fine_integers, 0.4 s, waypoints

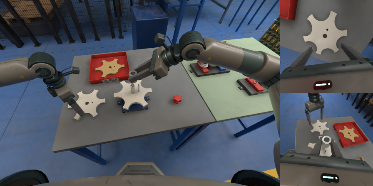R 511 33 1057, 13 75 -64, 99 -17 0, 35. L 452 330 908, 1 -1 -100, -75 -66 0, 128. Base. Head 0 53. Camera 130 2 1439, 60 0 -80, 0 -100 0
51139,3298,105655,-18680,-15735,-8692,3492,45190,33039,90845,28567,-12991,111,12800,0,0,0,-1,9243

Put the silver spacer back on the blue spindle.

50673,3848,102553,-18638,-15710,-8706,0,45127,33048,87828,28630,-13022,51,12800,-4,-2,2,6,9227
